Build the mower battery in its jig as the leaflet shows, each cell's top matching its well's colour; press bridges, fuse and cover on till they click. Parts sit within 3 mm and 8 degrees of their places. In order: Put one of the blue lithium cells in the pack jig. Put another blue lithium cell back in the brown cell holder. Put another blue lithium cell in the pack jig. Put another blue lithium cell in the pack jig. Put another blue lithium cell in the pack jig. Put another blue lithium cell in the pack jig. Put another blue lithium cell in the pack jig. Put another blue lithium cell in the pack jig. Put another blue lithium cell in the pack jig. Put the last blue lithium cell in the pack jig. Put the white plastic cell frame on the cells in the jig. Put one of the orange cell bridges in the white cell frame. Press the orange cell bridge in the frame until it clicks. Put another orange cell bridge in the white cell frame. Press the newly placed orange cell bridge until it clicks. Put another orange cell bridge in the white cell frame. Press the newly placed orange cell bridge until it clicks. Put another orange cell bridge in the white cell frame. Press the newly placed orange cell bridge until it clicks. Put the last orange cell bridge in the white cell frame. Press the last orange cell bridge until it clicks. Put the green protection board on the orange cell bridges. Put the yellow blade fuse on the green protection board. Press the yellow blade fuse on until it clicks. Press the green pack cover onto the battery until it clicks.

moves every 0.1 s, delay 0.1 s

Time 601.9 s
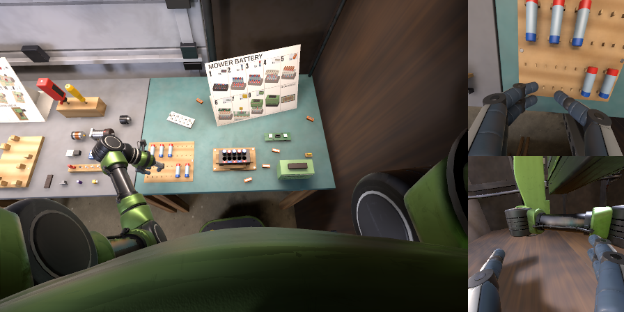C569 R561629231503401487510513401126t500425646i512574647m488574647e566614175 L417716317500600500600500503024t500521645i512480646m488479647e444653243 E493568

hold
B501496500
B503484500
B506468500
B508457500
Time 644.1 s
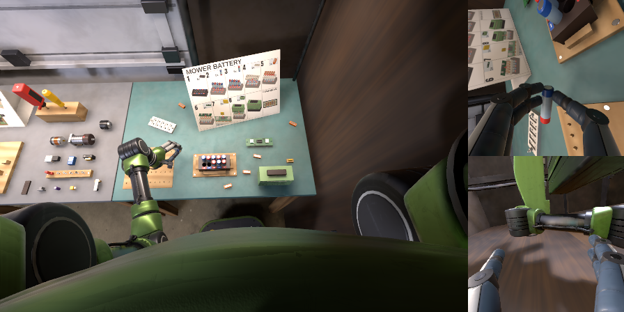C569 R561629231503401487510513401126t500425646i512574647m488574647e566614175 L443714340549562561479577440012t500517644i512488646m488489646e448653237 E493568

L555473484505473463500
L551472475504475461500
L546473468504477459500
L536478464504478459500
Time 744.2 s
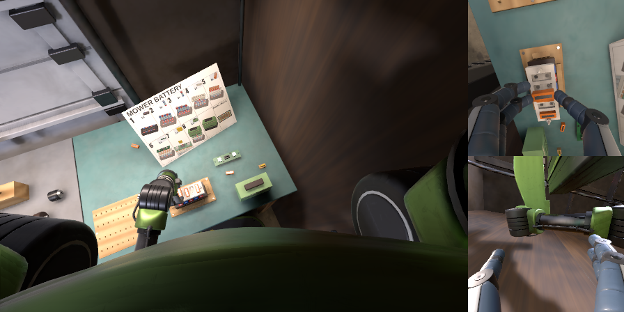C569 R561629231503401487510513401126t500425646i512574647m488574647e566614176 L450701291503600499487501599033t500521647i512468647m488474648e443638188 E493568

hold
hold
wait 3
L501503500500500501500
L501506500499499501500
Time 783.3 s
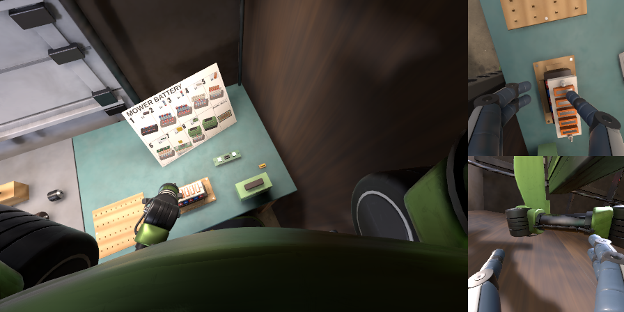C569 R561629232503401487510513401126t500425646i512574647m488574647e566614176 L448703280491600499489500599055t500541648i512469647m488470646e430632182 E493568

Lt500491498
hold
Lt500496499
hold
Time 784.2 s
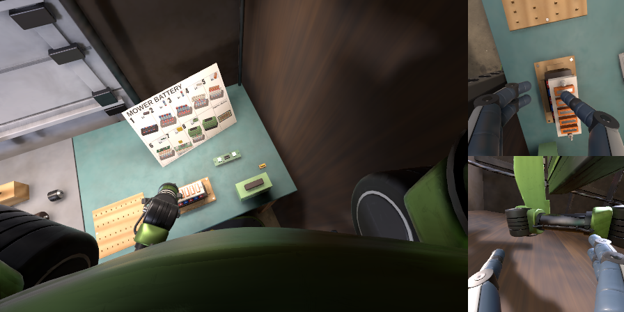C569 R561629232503401487510513401126t500425646i512574647m488574647e566614176 L448703280491600498489501599045t500532646i512469647m488470646e431632182 E493568

L500507500
L500506501
L500506500
L499507500
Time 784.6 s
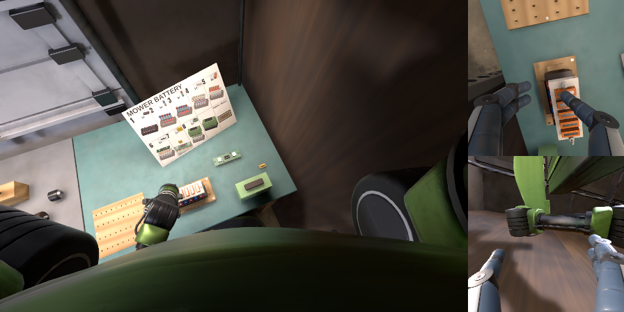C569 R561629232503401487510513401126t500425646i512574647m488574647e566614176 L448704280491600499489500599045t500531645i512469647m488470646e431632182 E493568

L499508499
L498508498
L498509498
L498510497t500502501
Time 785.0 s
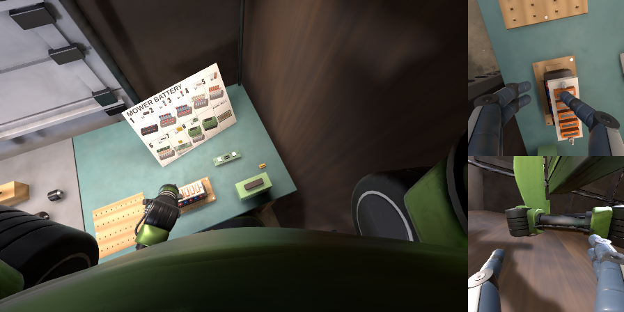C569 R561629232503401487510513401126t500425646i512574647m488574647e566614176 L447705280491600500489499599044t500531645i512469647m488470646e431632182 E493568

L498511497
L498512497
Lt500502502
hold
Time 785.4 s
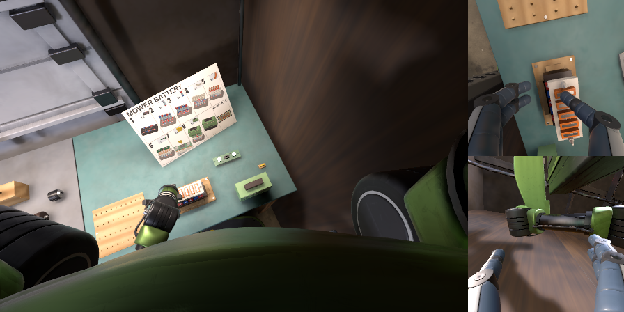C569 R561629232503401487510513401126t500425646i512574647m488574647e566614176 L447705280491600502489497599044t500531644i512469647m488470646e431631181 E493568

hold
hold
Lt500503503
hold
Lt500504503
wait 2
L498502497t500492501i500509500m500508501
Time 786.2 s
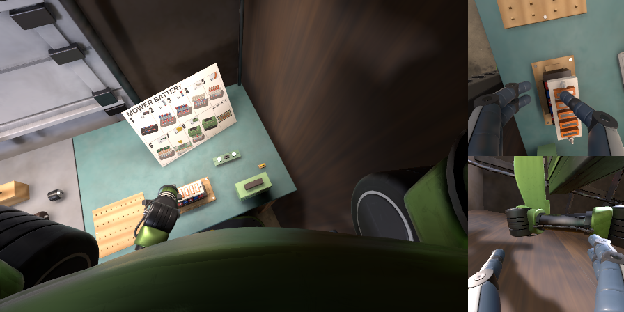C569 R561629232503401487510513401126t500425646i512574647m488574647e566614177 L447705280491600503489497599044t500530646i512469647m488470646e431631181 E493568

L499492498495499500500t500489500i500512500m500511500
L505483502497494496500i500511500m500511500
L514476509500490491500t500494498i500503499m500503499
L532475518502487484500t500491497i500506498m500506498
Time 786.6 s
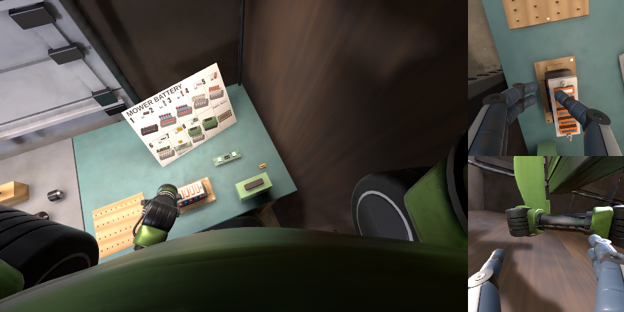C569 R561629231503401487510513401126t500425646i512574647m488574647e566614176 L449700280495600500484499599024t500521646i512480647m488480646e431631181 E493568

L547482526503486479500t500499500i500502500m500502500
L556498536503489479500t500497500i500503500m500502500
L557515543501492481500t500495498i500504499m500504499
L553528549499495486500t500501501i500500501m500500501
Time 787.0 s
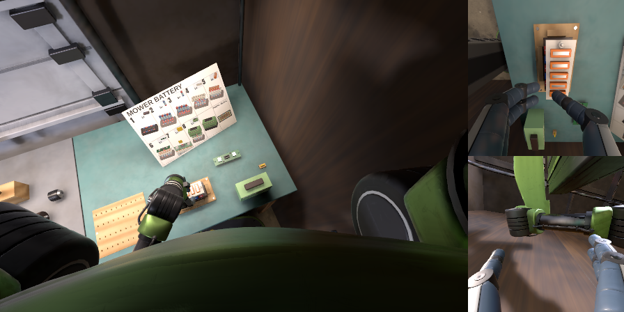C569 R561629232503401487510513401126t500425646i512574647m488574647e566614176 L464697289515599504472500596018t500517645i512483646m488482646e428636188 E493568

L548534553498497491500t500503501i500499501
L542534558498499498500i500498501
L537529564498499503500
L533519569499498509500
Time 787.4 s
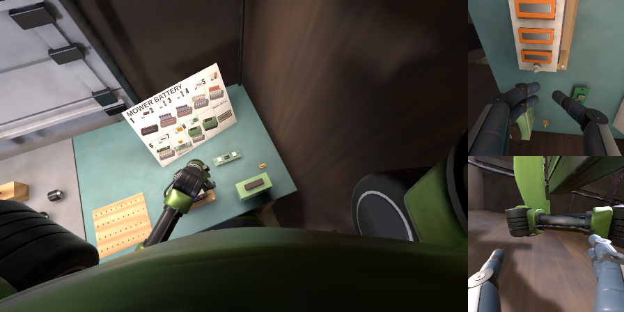C569 R561629231503401487510513401126t500425646i512574647m488574647e566614176 L480708306524597503469505595019t500519645i512482647m488482647e433647208 E493568

L532510571499497512500
L531509566497496515500
L530513557495495516500
L522518538495496512500
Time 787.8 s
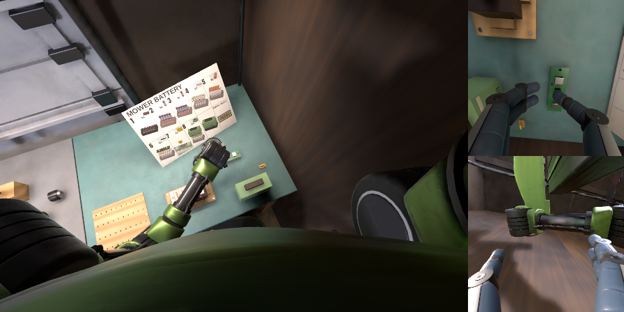C569 R561629231503401487510513401126t500425646i512574647m488574647e566614175 L491713329510599500465503593020t500519645i512482647m488482647e446653235 E493568

L513521520497497508500
L504516507
hold
hold
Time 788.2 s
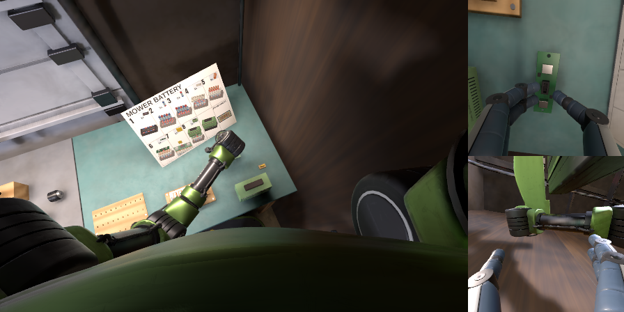C569 R561629231504401488510513401126t500425646i512574647m488574647e566614175 L495719336501600496461504592020t500519645i512482647m488482647e455652250 E493568

hold
hold
hold
hold
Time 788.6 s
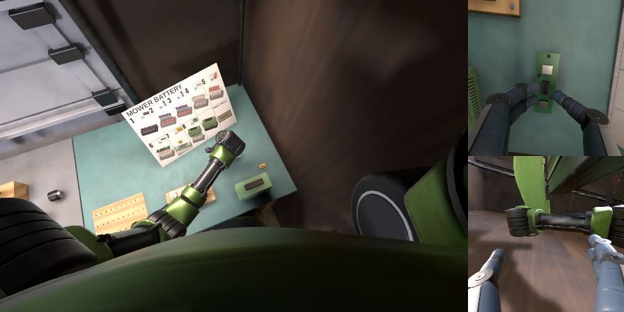C569 R561629231503401487510513401126t500425646i512574647m488574647e566614175 L495719337501600497461503592020t500519645i512482647m488482647e455652250 E493568

L500504498
L501508496501501499500
L501513496
L500514498
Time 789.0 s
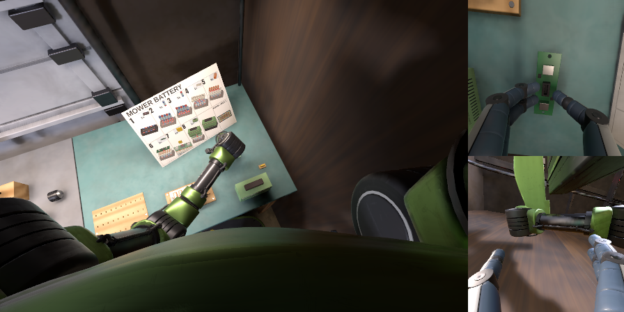C569 R561629231503401487510513401126t500425646i512574647m488574647e566614175 L495721336501600497462503592020t500519645i512482647m488482647e455652250 E493568

L500513499
L500511500
L500507500
hold
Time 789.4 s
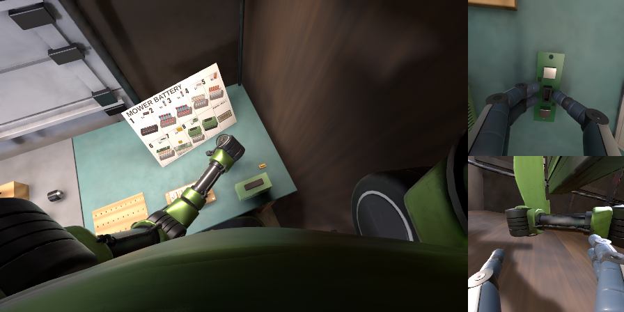C569 R561629231503401487510513401126t500425646i512574647m488574647e566614175 L495725336501600498462503592019t500518645i512482647m488482647e455652250 E493568

hold
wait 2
Lt500496501i500505500m500506500
L500504500
Li500505500
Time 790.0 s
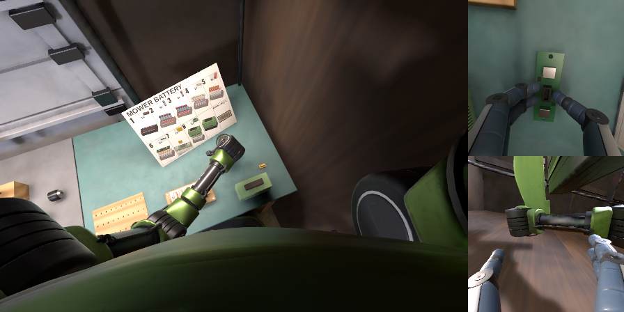C569 R561629231503401487510513401126t500425646i512574647m488574647e566614176 L495725336501600498462502592018t500518645i512483647m488482647e455652250 E493568

L500504499t500495500i500505500m500506500
Lt500495500i500501500m500501500
Lt500496499i500503499m500503499
Lt500491496i500507497m500507497
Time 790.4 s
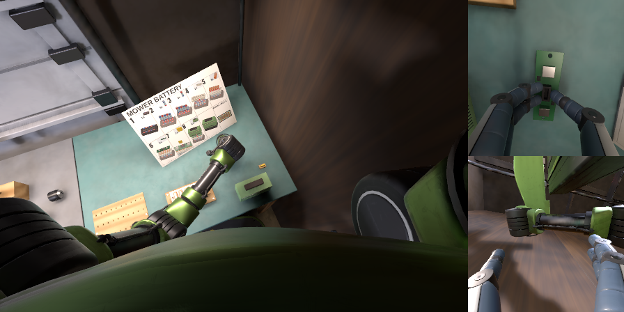C569 R561629231503401487510513401126t500425646i512574647m488574647e566614176 L496725337501600498462502592011t500515646i512487647m488487647e455652251 E493568

Lt500487494i500512495m500512495
Lt500486493i500513494m500513494
L499502499i500513495
L499500499499500500500
L499497499t500487495
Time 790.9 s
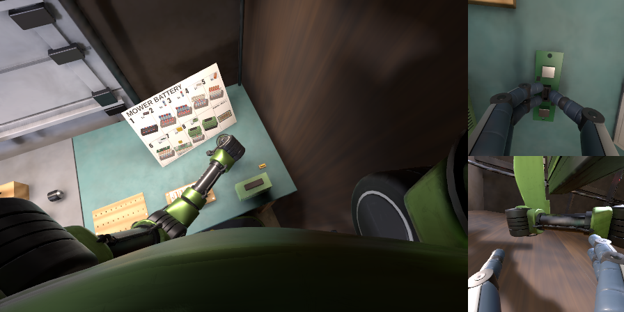C569 R561629231503401487510513401126t500425646i512574647m488574647e566614176 L496725336501600498462502592009t500513644i512487646m488487646e455652250 E493568

L498491498
L495483496
L485475486500500499500
L473470476
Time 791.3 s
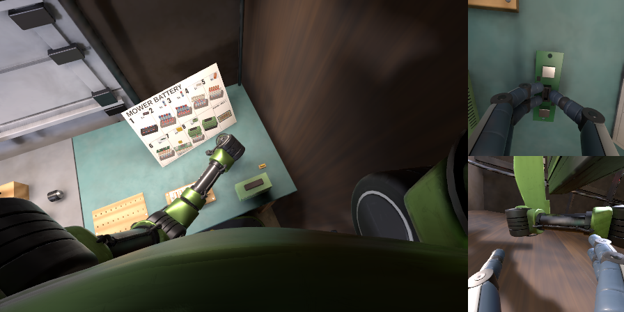C569 R561629231503401487510513401126t500425646i512574647m488574647e566614175 L495723335501600497462503592009t500513645i512488646m488488646e454652249 E493568

L460467464
L453466458
L448465453500501500500
L447465452
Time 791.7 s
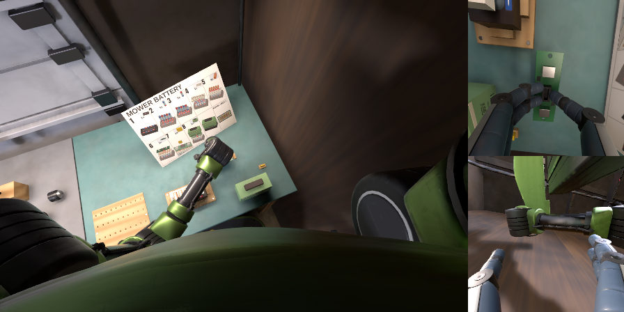C569 R561629231503401487510513401126t500425646i512574647m488574647e566614175 L484712326502600498462503592009t500514645i512488646m488488646e446653236 E493568

L447466451
L448468452500499501500
L452475454
L458484459499499501500
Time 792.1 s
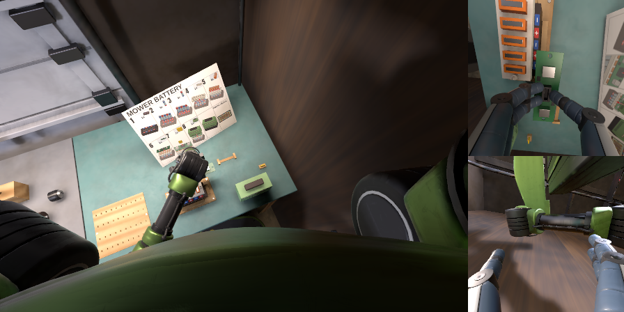C569 R561629231503401487510513401126t500425646i512574647m488574647e566614176 L466700309503600498463503593009t500514645i512488646m488488646e438649215 E493568

L471500471
L483512484499500501500
L493514495
hold
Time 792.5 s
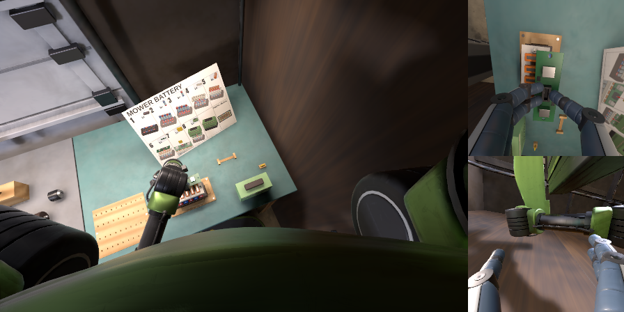C569 R561629232503401487510513401126t500425646i512574647m488574647e566614176 L455698298502600498462503592009t500514645i512488646m488488646e437644201 E493568

hold
hold
hold
L500500500
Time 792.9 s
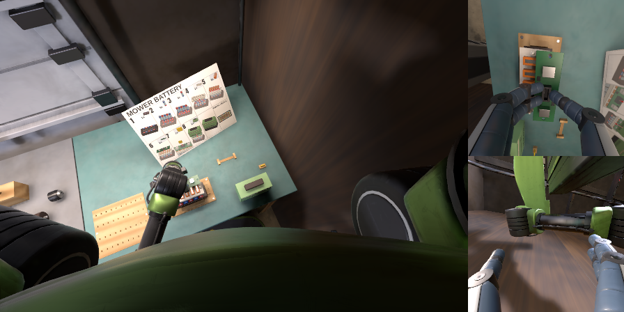C569 R561629231503401487510513401126t500425646i512574647m488574647e566614176 L454700298502600497462503592009t500514645i512488646m488488646e437644200 E493568

hold
hold
L503500492501501501500
L506500485
L508500481502502502500
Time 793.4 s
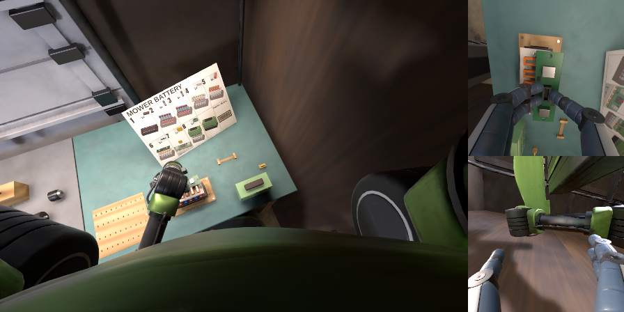C569 R561629231503401487510513401126t500425646i512574647m488574647e566614176 L454700297501600498462503592009t500514645i512488646m488488646e436644200 E493568

L507501484
L504502490
L502504496
L501505500
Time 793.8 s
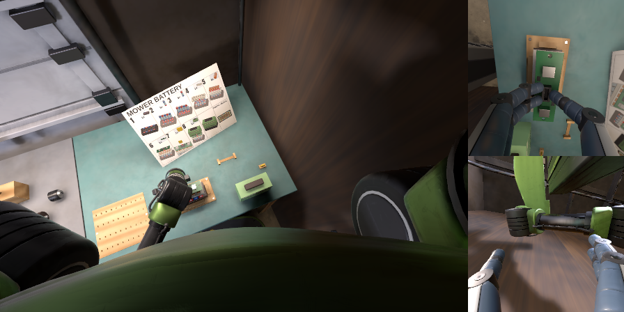C569 R561629232503401487510513401126t500425646i512574647m488574647e566614176 L457700292499600500464500593009t500514645i512488646m488488646e430641197 E493568

L501506501
L500506501
L500507500
hold
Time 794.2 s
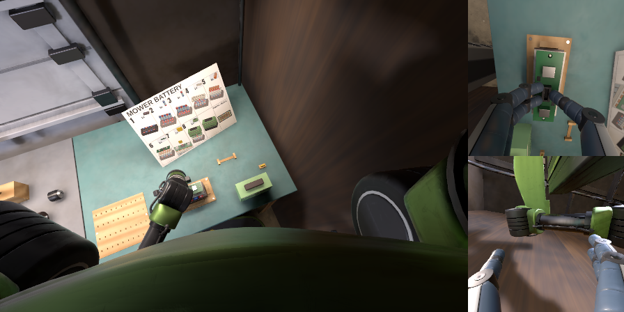C569 R561629231503401487510513401126t500425646i512574647m488574647e566614176 L457702291499600500464500593009t500514645i512488646m488488646e429641196 E493568

hold
hold
L500500501
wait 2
L500501501t500493498i500506498m500506498
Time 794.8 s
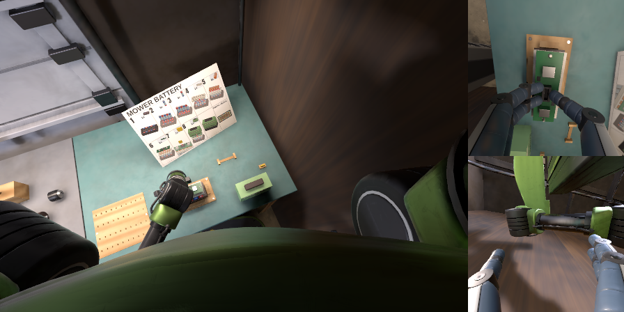C569 R561629231503401487510513401126t500425646i512574647m488574647e566614176 L457704291499600499464500593009t500514645i512488646m488488646e429641196 E493568

Lt500501500i500501500m500501500
Lt500501500i500498500m500498500
L500500501t500503500i500497500m500497500
L500495501t500503500i500497500m500497500
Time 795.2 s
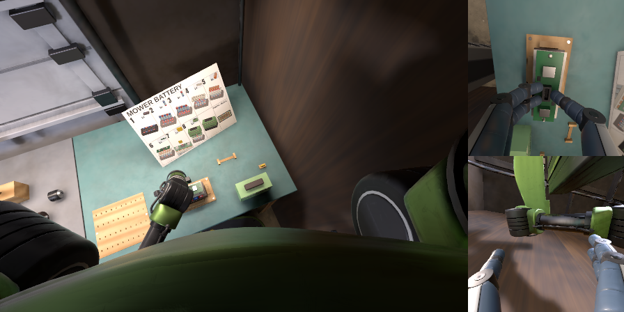C569 R561629232503401487510513401126t500425646i512574647m488574647e566614176 L457704291499600500464500593012t500515645i512486647m488486646e429641197 E493568

L500490500i500497500
L500486500t500501500i500497500m500498500
L500487500t500501500m500498500
L500490501
